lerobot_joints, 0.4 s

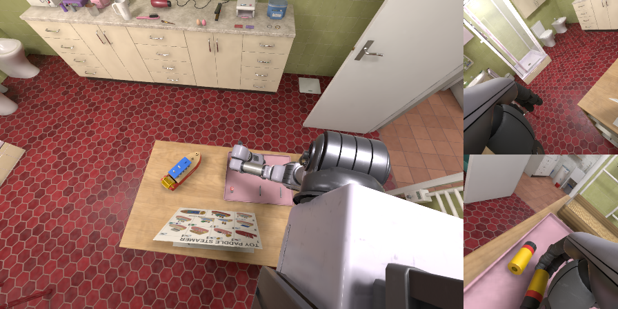R joints -9 15 69 0 -93 154, 184 -465 22, 0 0 -100, -92 -40 0, 53, tips 15 11 124, 23 79 125, 5 78 125, -11 40 66, -27 38 59. L joints 55 94 140 -73 98 -129, 242 294 698, 0 0 -100, -100 0 0, 96, tips 15 12 123, 26 -105 124, 5 -106 125, -16 -106 122, -40 -102 103. Torso joints 789. Base. Head -69 65. Camera 181 -56 980, 15 -39 -91, -94 -35 0
{"right_j1.pos": -8.9, "right_j2.pos": 15.1, "right_j3.pos": 68.5, "right_j4.pos": -0.2, "right_j5.pos": -93.3, "right_j6.pos": 154.4, "right_grip.pos": 55, "right_thumb_x.pos": 15.2, "right_thumb_y.pos": 10.9, "right_thumb_z.pos": 124.3, "right_index_x.pos": 23.4, "right_index_y.pos": 78.6, "right_index_z.pos": 125.2, "right_middle_x.pos": 5.0, "right_middle_y.pos": 78.3, "right_middle_z.pos": 125.2, "right_ring_x.pos": -11.3, "right_ring_y.pos": 40.2, "right_ring_z.pos": 65.8, "right_little_x.pos": -27.1, "right_little_y.pos": 37.7, "right_little_z.pos": 59.3, "left_j1.pos": 54.9, "left_j2.pos": 94.5, "left_j3.pos": 140.4, "left_j4.pos": -73.3, "left_j5.pos": 98.0, "left_j6.pos": -129.2, "left_grip.pos": 100, "left_thumb_x.pos": 15.0, "left_thumb_y.pos": 12.0, "left_thumb_z.pos": 123.1, "left_index_x.pos": 25.9, "left_index_y.pos": -105.4, "left_index_z.pos": 124.4, "left_middle_x.pos": 5.0, "left_middle_y.pos": -106.2, "left_middle_z.pos": 125.3, "left_ring_x.pos": -16.1, "left_ring_y.pos": -106.4, "left_ring_z.pos": 121.7, "left_little_x.pos": -39.7, "left_little_y.pos": -102.0, "left_little_z.pos": 103.2, "t1.pos": 789.1, "forward.pos": 0.0, "left.pos": 0.0, "turn_left.pos": 0.0, "pan.pos": -69.2, "tilt.pos": 65.3}

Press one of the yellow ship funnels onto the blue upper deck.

{"right_j1.pos": -9.3, "right_j2.pos": 15.2, "right_j3.pos": 69.5, "right_j4.pos": 0.0, "right_j5.pos": -93.9, "right_j6.pos": 154.4, "right_grip.pos": 36, "right_thumb_x.pos": 19.0, "right_thumb_y.pos": 54.0, "right_thumb_z.pos": 112.1, "right_index_x.pos": 21.4, "right_index_y.pos": 56.6, "right_index_z.pos": 120.2, "right_middle_x.pos": 5.0, "right_middle_y.pos": 56.8, "right_middle_z.pos": 118.2, "right_ring_x.pos": -11.4, "right_ring_y.pos": 40.3, "right_ring_z.pos": 60.6, "right_little_x.pos": -27.1, "right_little_y.pos": 37.7, "right_little_z.pos": 55.9, "left_j1.pos": 54.9, "left_j2.pos": 94.5, "left_j3.pos": 140.4, "left_j4.pos": -73.3, "left_j5.pos": 98.0, "left_j6.pos": -129.2, "left_grip.pos": 100, "left_thumb_x.pos": 15.0, "left_thumb_y.pos": 11.9, "left_thumb_z.pos": 123.1, "left_index_x.pos": 25.9, "left_index_y.pos": -105.4, "left_index_z.pos": 124.4, "left_middle_x.pos": 5.0, "left_middle_y.pos": -106.2, "left_middle_z.pos": 125.3, "left_ring_x.pos": -16.1, "left_ring_y.pos": -106.4, "left_ring_z.pos": 121.7, "left_little_x.pos": -39.7, "left_little_y.pos": -102.0, "left_little_z.pos": 103.2, "t1.pos": 789.1, "forward.pos": 0.0, "left.pos": 0.0, "turn_left.pos": 0.0, "pan.pos": -69.2, "tilt.pos": 65.3}
